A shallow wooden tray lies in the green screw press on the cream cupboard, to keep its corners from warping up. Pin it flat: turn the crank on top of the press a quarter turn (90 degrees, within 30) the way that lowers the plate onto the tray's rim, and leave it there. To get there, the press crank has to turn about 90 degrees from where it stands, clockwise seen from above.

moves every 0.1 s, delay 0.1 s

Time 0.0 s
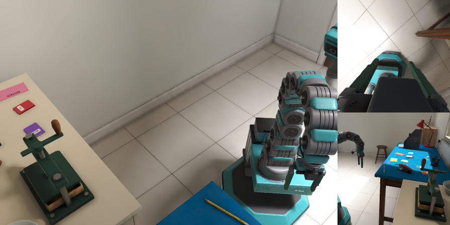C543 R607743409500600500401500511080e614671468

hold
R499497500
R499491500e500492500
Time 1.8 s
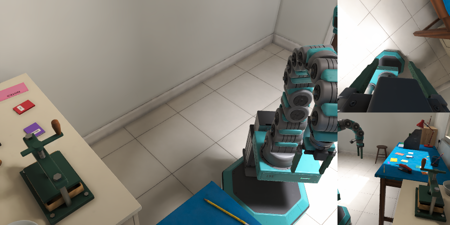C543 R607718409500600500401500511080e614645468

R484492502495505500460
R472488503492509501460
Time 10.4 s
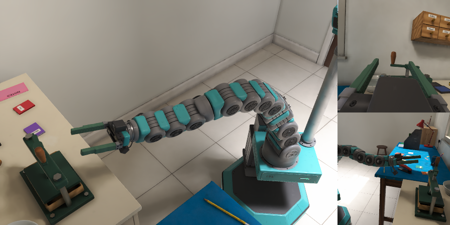C543 R428666403416473453452500588080e544678457

hold
hold
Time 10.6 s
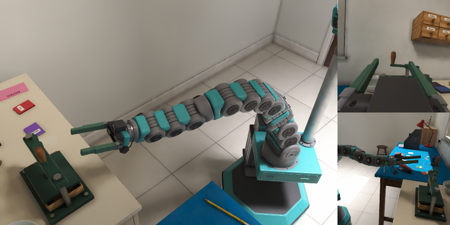C543 R428666403416473453452500588080e544678457

hold
hold
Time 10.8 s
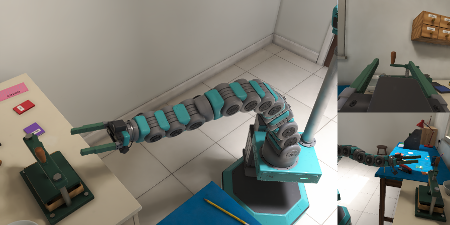C543 R428666403416474453452500588080e544678458

hold
hold
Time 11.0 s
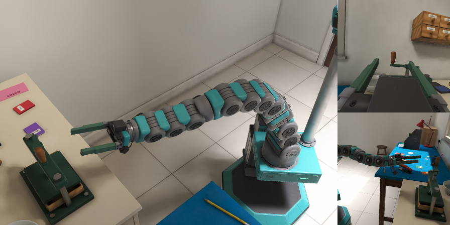C543 R428666403416474453452500588080e544678457

hold
hold
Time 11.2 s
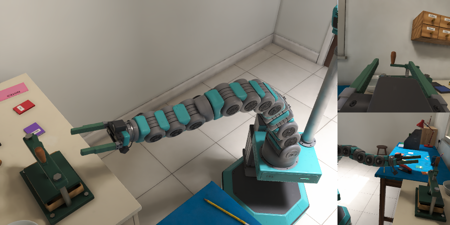C543 R428666403416474453452500588080e544678457

done
